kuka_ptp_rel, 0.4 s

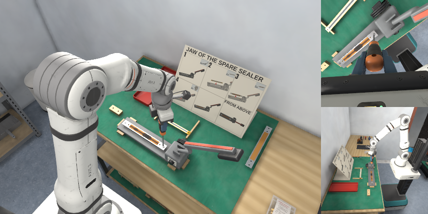R joints -1 12 124 1 46 -141, 456 11 222, -3 1 -100, -62 -79 1, 31. Torso joints 532. Base. Camera 31 -288 978, 51 36 -78, 55 -84 -3

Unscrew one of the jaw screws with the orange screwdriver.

PTP_REL {A1 0.52, A2 -0.69, A3 1.05, A4 1.31, A5 -1.87, A6 48.13}
GRIP(22.0)
